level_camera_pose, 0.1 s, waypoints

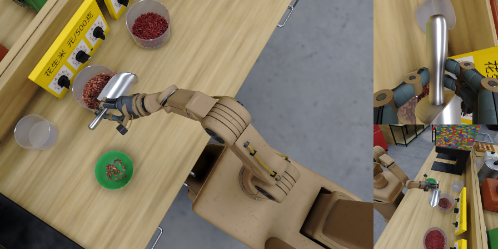R -234 829 192, -87 48 -5, -45 -77 45, 10, tips 0 -11 120, 10 14 122, -10 11 121. Camera 1842, 0 98 19, 100 0 0
R441707298413548495455423545010t500500500i500500500m500500500

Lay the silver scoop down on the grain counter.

R459721296417556493446424538000t500523487i500479491m500482491
